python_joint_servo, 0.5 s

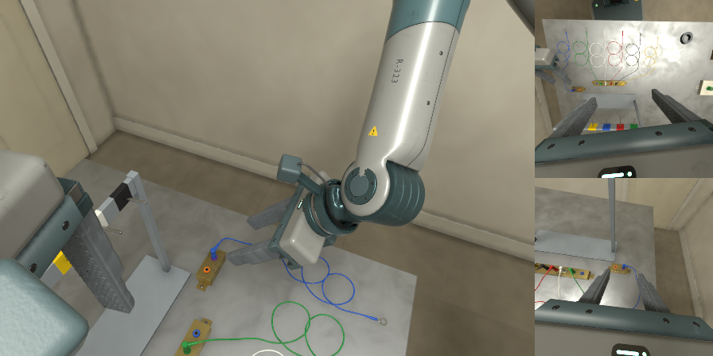R joints -48 136 25 143 35 -61 -57, 552 -313 127, 64 -10 -76, -16 -99 0, 64. L joints 116 10 -92 80 -65 97 -109, 594 -26 348, 0 0 -100, 0 100 0, 128. Torso joints 671. Camera 455 -2 621, 14 -67 -73, -97 -23 2
right.servo_j([-0.843, 2.381, 0.431, 2.494, 0.604, -1.073, -0.988])
right.gripper.move(0.064)
left.servo_j([2.032, 0.172, -1.609, 1.398, -1.131, 1.688, -1.899])
left.gripper.move(0.128)
torso.move(0.671)

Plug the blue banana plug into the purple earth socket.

finish()
